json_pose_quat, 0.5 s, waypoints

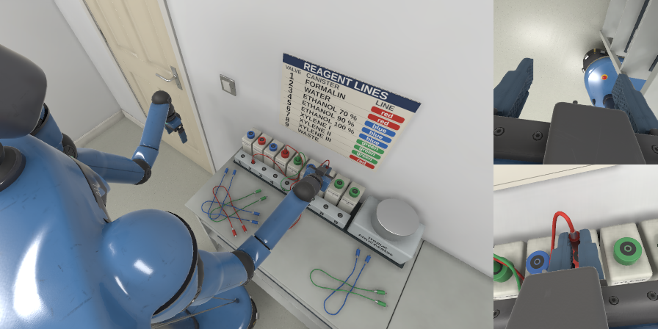R 710 -253 208, 88 0 -47, 0 -100 0, 11. L 500 428 162, 0 0 -100, 0 -100 0, 94. Base. Camera 109 -391 1065, 41 39 -82, 62 -78 -6
{"right": {"position": [0.710, -0.253, 0.208], "rotation": [0.001, -0.858, -0.001, -0.514], "gripper": 0.011}, "left": {"position": [0.500, 0.428, 0.162], "rotation": [0.000, 1.000, 0.000, 0.000], "gripper": 0.094}, "base": [0.000, 0.000, 0.000]}

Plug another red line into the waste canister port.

{"right": {"position": [0.710, -0.253, 0.198], "rotation": [0.002, -0.857, -0.001, -0.515], "gripper": 0.000}, "left": {"position": [0.500, 0.427, 0.162]}}
